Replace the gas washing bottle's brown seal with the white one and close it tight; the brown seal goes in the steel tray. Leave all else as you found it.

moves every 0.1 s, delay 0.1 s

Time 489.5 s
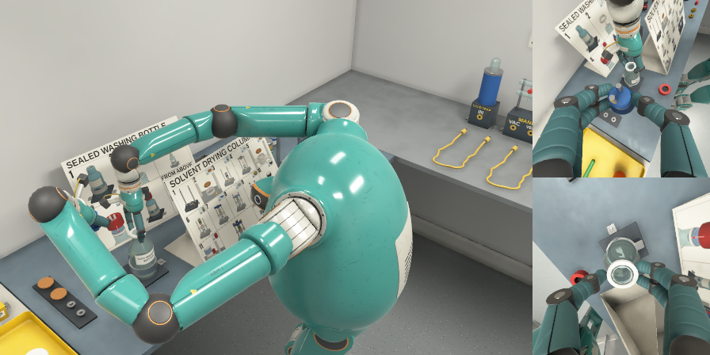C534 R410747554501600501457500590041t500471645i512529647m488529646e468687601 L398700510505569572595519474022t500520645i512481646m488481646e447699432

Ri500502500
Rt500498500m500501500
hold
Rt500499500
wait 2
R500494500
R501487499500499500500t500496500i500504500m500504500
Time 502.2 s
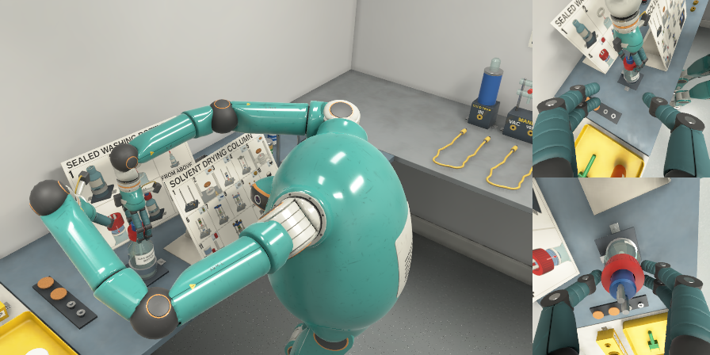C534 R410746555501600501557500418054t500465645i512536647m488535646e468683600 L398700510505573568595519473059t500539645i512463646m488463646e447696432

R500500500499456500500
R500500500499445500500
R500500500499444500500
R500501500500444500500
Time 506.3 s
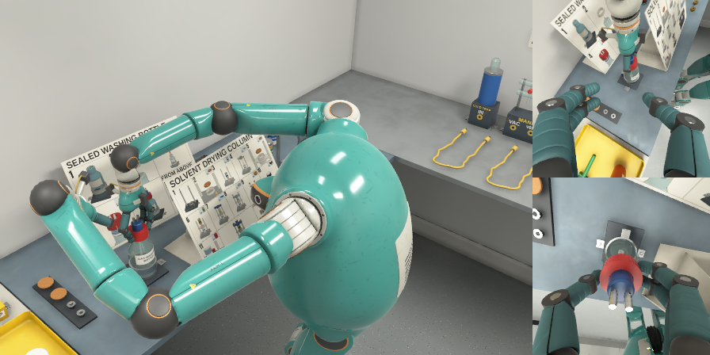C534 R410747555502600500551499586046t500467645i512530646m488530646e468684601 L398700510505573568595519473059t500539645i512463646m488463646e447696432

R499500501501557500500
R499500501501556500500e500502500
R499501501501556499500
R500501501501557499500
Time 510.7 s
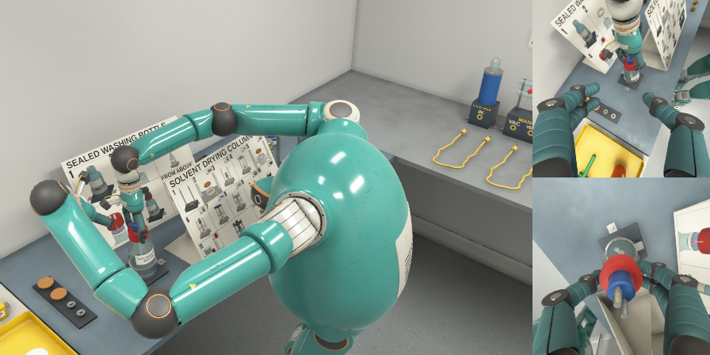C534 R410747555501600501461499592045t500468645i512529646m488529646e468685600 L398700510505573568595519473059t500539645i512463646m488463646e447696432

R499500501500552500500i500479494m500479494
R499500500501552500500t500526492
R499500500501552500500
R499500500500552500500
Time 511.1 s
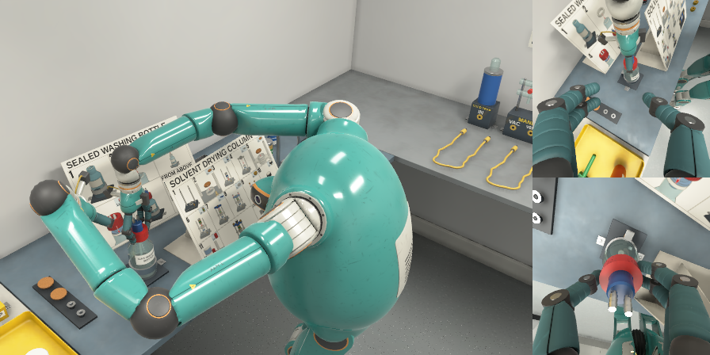C534 R410748555501600501535499594045t500468645i512529646m488529646e468685601 L398700510505573568595519473059t500539645i512463646m488463646e447696432

R499500501500552500500i500480494m500480494
R499500501501552500500t500525492
R499500501501552500500m500480495
R499500501501552500500
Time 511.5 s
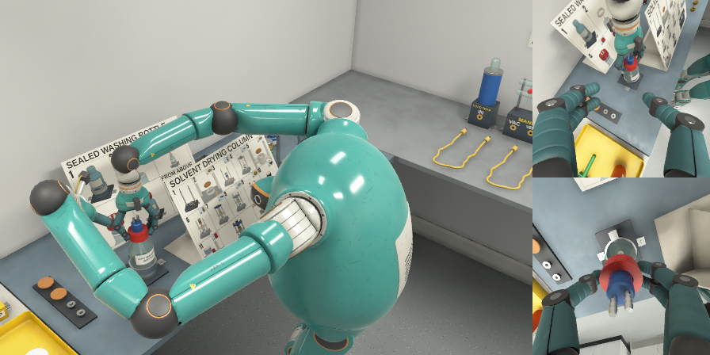C534 R410748555501600501590499543045t500468645i512529646m488529646e468685601 L398700510505573568595519473059t500539645i512463646m488463646e447696432

R499500501501552500500
R499500501501552500500
R499500501500552500500e500502500
R499500501500552500500
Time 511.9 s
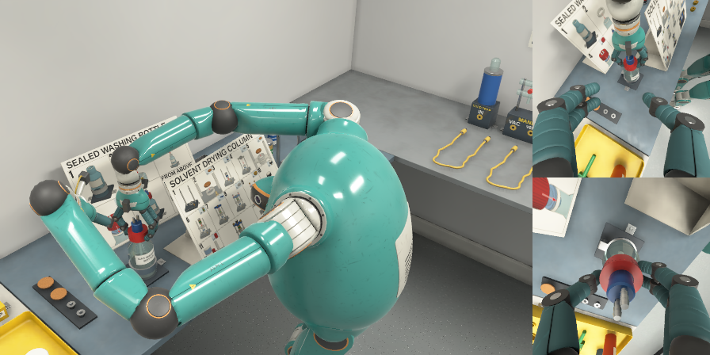C534 R410748555501600501595499469045t500468645i512529646m488529646e468684600 L398700510505573568595519473059t500539645i512463646m488463646e447696432

R500500501500551500500
R500500501501548499500
R499500501501544499500
R500500501500538500500
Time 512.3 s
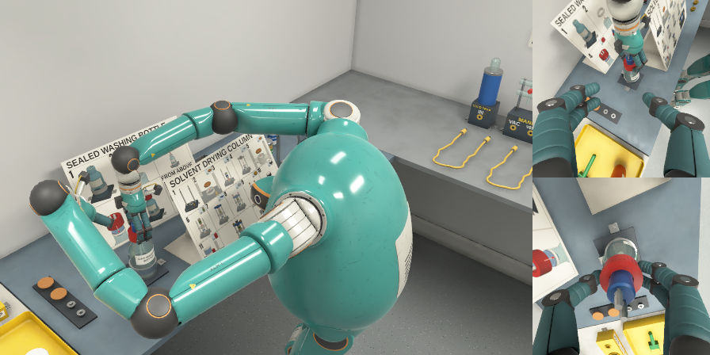C534 R410748555501600501549500413045t500468645i512530646m488530646e468684600 L398700510505573568595519473059t500539645i512463646m488463646e447696432

R500499501500533500500
R499500501500528500500
R499500500501524500500
R499499500500516500500
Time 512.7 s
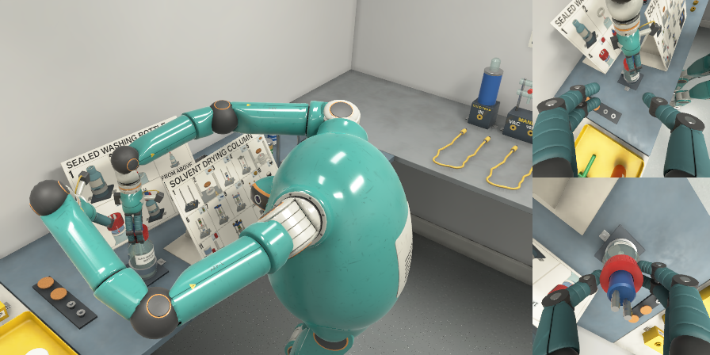C534 R410748555502600501504501400045t500468645i512529646m488530646e468684600 L398700510505573568595519473059t500539645i512463646m488463646e447696432

Rt500525493i500481495m500478494
hold
hold
Rt500518496i500487497m500483496
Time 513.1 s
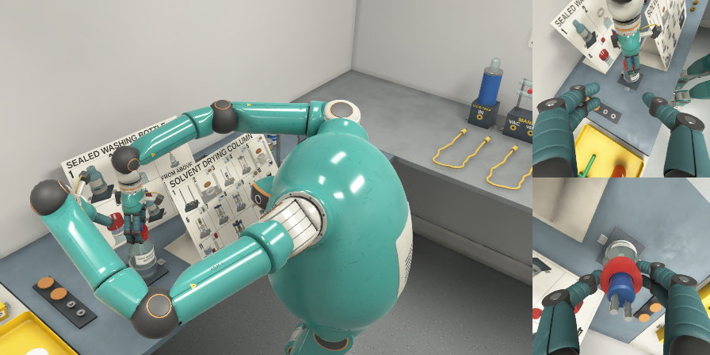C534 R411748555502600501493501400045t500467645i512528646m488530647e468683600 L398700510505573568595519473059t500539645i512463646m488463646e447696432

Rt500506499i500496499m500494499
Rt500499500i500501500m500501500
Rt500498500i500502500m500502500
Rt500497500i500503500m500503500
R498500501t500497500i500503500m500504500
Rt500497500
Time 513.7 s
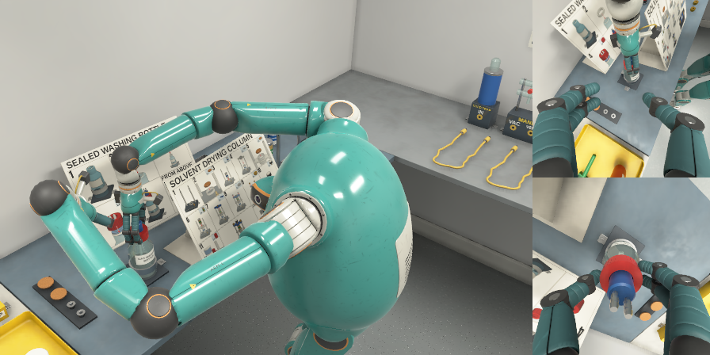C534 R410748555502600501491501400051t500465645i512531647m488533647e468683600 L398700510505573568595519473059t500539645i512463646m488463646e447696432

Rt500499500i500502500
R500499500t500498500i500506500m500504500
R500494500t500490500i500514500m500512500
R500487500t500489500m500512500
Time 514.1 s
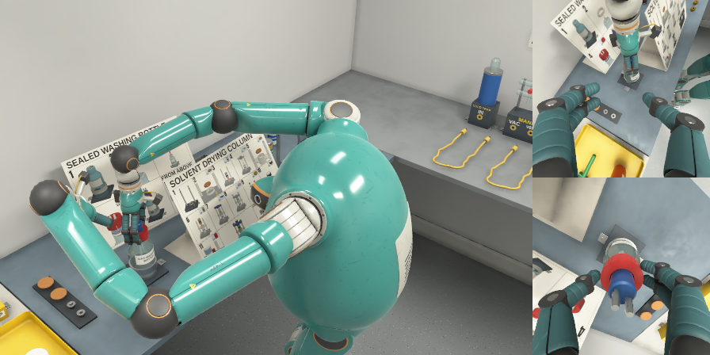C534 R410747555502600501490501400058t500462645i512536647m488537647e468683600 L398701510505573568595518473059t500539645i512463646m488463646e447696432

R500477500i500510500
R500470499
R500471499501499502500t500498500
R502477498503497505500
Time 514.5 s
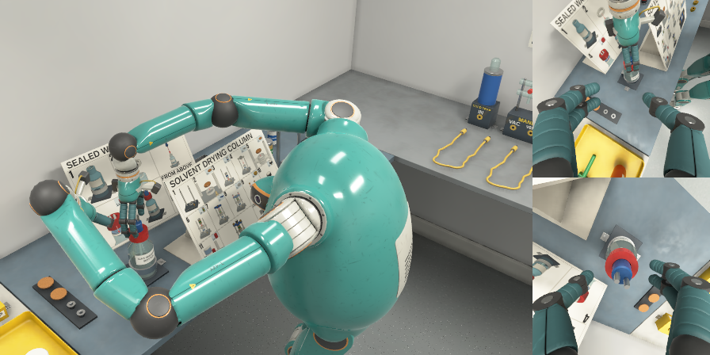C534 R410737555501600501490501400079t500452645i512547647m488548647e468678600 L398700510505573568595519473059t500539645i512463646m488463646e447696432

R507482496505494508500
R512484494507491511500
R516488492508490513500
R518491491509490513500
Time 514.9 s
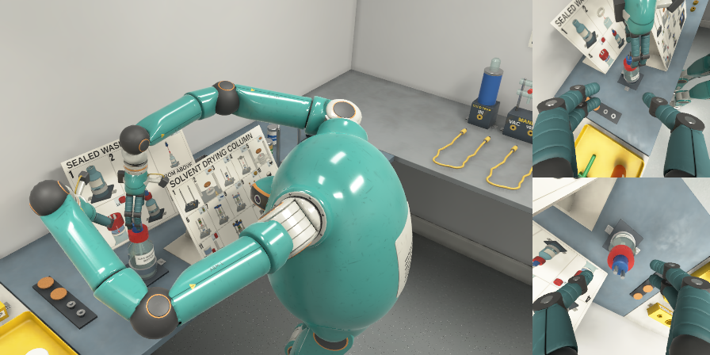C534 R413729553487599508500509400080t500451645i512548647m488548647e470671604 L398700510505573568595518473059t500539645i512463646m488463646e447696432

R519493490509490512500
R519493490509490512500
R519494490510491512500
R518495490511491512500
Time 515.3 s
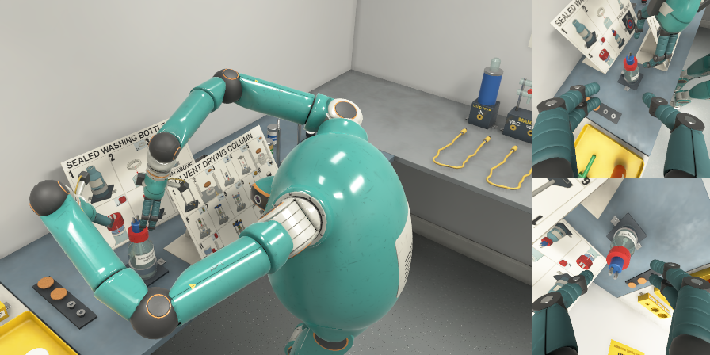C534 R420726549467592518512523403080t500451645i512548647m488548647e472663605 L398701510505573568595518473059t500539645i512463646m488463646e447696432

R518495490511491511500
R518495491511492511500
R516496492510493509500
R512497494508495507500
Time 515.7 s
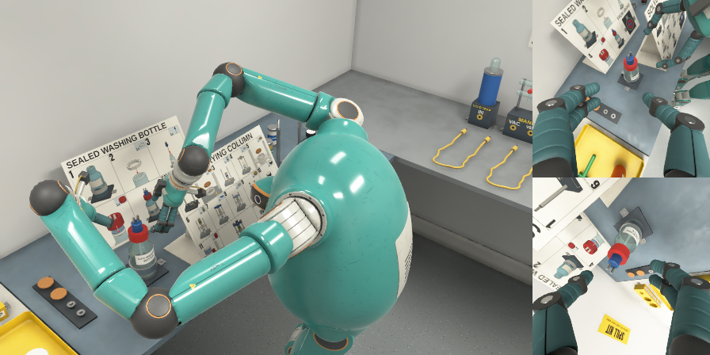C534 R427723545449581528518541411080t500451645i512548647m488548647e474656600 L398700510505573568595518473059t500539645i512463646m488463646e447696432

R507498497505498504500
hold
R500500500
hold
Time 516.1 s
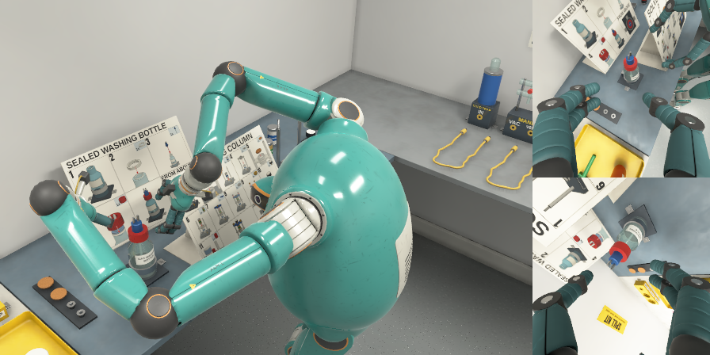C534 R430723544444577531518548414080t500451645i512548647m488548647e475653596 L398700510505573568595519473059t500539645i512463646m488463646e447696432

hold
hold
hold
hold
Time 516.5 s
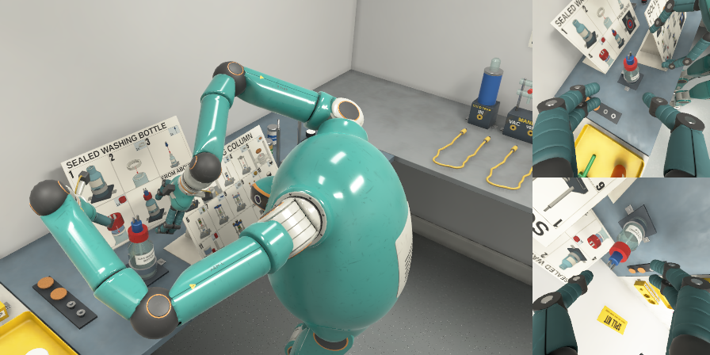C534 R430723544444577531518548414080t500451645i512548647m488548647e475653596 L398700510505573568595519473059t500539645i512463646m488463646e447696432

hold
hold
hold
hold
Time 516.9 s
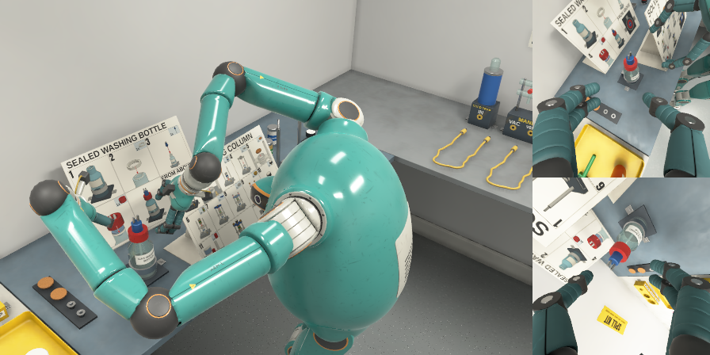C534 R430723544444577531518548414080t500451645i512548647m488548647e475653596 L398700510505573568595519473059t500539645i512463646m488463646e447696432

done
